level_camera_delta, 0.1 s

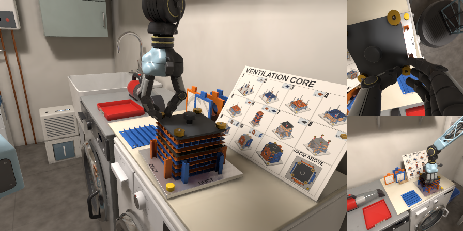R -28 224 628, 0 100 0, -98 0 -17, 21, tips 0 -20 176, 30 12 177, 0 24 179, -30 13 176. Base. Camera 402, 1 36 93, 100 -3 0

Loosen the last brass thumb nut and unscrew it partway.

R499500501500458500485t500503499i500502501m500490497r500502501 B500500500
